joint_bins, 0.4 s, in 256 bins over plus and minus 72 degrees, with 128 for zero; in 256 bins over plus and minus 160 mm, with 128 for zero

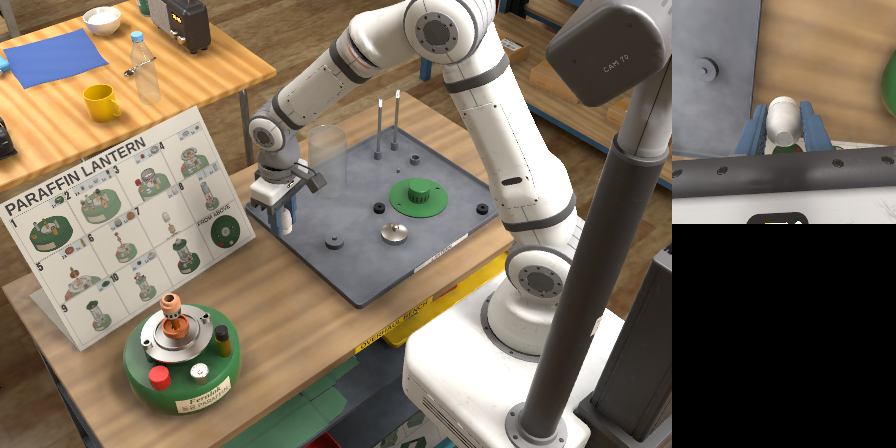R joints -25 25 114 -1 42 8, 485 200 159, -1 -1 -100, -30 95 -1, 32. Torso joints 559. Base. Camera -320 721 1074, 56 -45 -69, -63 -78 0

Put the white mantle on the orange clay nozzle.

111 129 117 128 138 146 65 128 128 128 128
